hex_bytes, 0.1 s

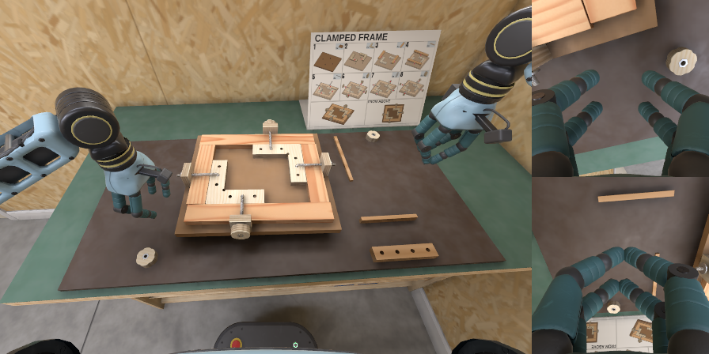R 344 332 325, -1 100 0, -100 -1 0, 0, tips 19 -3 131, 19 10 131, -19 5 130, -19 -8 130. L -252 418 257, 1 100 -1, -26 -1 -97, 39, tips 18 28 131, 19 -28 131, -19 -27 131, -19 28 131. Base. Head 0 52. Camera 529, 0 79 61, 100 0 0

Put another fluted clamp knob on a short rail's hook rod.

8077F6801800800800FFF80080080080080080080080080080080080080B8037FB800800800A5B8008008008008008008008008008008008007F274E89F800800
